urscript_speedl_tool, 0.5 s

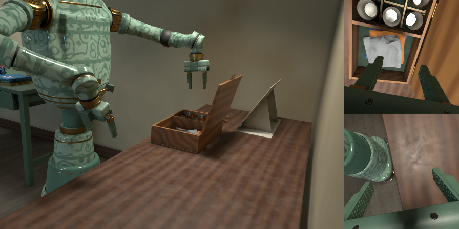R -227 359 992, 18 90 40, 89 3 -45, 101. L 137 253 1390, 12 99 -8, 89 -14 -43, 61. Base. Camera 516, 2 28 96, 100 -7 0

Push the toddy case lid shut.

speedl(in_tool([0.000, 0.000, 0.000, 0.00, 0.00, 0.00]), a=5) # right
rq_move(21) # right
speedl(in_tool([-0.006, 0.107, -0.107, -0.19, 0.00, 0.00]), a=5) # left
rq_move(148) # left
set_base([0.000, 0.000, 0.000])
